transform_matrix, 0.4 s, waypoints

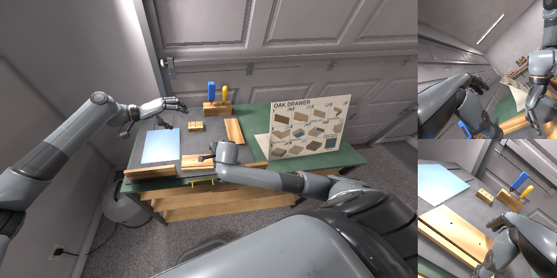R 474 -177 68, 3 4 -100, 97 -24 2, 96, tips 17 -12 122, 29 103 124, 6 107 125, -18 106 121. L 575 -49 267, 0 -71 -71, 1 71 -71, 85, tips 17 4 123, 28 -97 124, 6 -98 125, -17 -97 121. Base. Camera 123 -27 635, 62 -22 -75, -33 -94 0
right matrix: 0.240 0.970 0.035 0.474 0.969 -0.242 0.044 -0.177 0.051 0.023 -0.998 0.068; gripper: 0.096; thumb: 0.017 -0.012 0.122; index: 0.029 0.103 0.124; middle: 0.006 0.107 0.125; ring: -0.018 0.106 0.121
left matrix: -1.000 0.006 0.005 0.575 0.001 0.705 -0.709 -0.049 -0.007 -0.709 -0.705 0.267; gripper: 0.085; thumb: 0.017 0.004 0.123; index: 0.028 -0.097 0.124; middle: 0.006 -0.098 0.125; ring: -0.017 -0.097 0.121
base: 0.000 0.000 0.000

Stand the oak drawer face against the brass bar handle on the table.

right matrix: 0.246 0.969 0.034 0.474 0.968 -0.248 0.041 -0.186 0.048 0.023 -0.999 0.058; thumb: 0.017 -0.013 0.122; index: 0.029 0.106 0.123
left matrix: -1.000 0.006 0.004 0.576 0.001 0.705 -0.709 -0.048 -0.007 -0.709 -0.705 0.267; thumb: 0.017 0.004 0.124; ring: -0.017 -0.098 0.121
